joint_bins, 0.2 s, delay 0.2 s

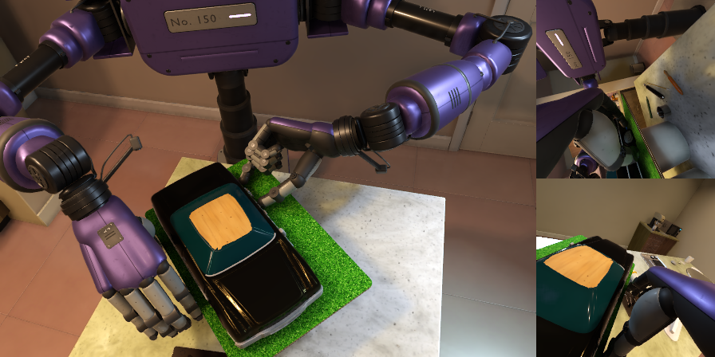R joints 92 31 -76 88 -101 66 -150, 866 -81 143, -10 15 -98, 86 51 -1, 168, tips 27 -18 216, 37 183 218, 7 183 219, -22 184 213, -49 181 180. L joints 87 58 -82 113 144 -49 -137, 645 108 166, 46 -75 -47, 85 53 0, 38, tips 26 -37 217, 27 -127 219, 11 -76 130, -17 -71 115, -38 -69 103. Torso joints 421. Camera 1324 197 971, -66 -6 -75, 2 100 -9

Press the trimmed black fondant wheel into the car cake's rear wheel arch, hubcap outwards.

128 128 128 128 128 128 128 255 128 128 128 128 128 128 128 128 128 128 128 128 128 128 128 127 132 129 130 128 128 129 58 128 128 128 128 128 128 128 128 128 128 128 128 128 128 129 128
